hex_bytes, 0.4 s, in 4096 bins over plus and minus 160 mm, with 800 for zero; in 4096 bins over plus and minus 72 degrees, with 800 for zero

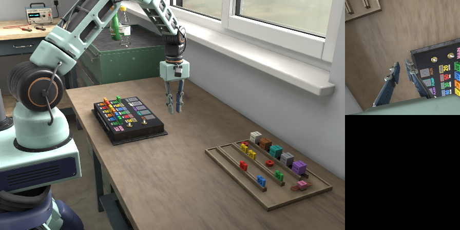R 10 542 1263, 1 100 0, -91 1 -42, 21. Base. Camera 645, 0 41 91, 100 0 0

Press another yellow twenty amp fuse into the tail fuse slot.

C0D60281A7EF80880CD98800800800
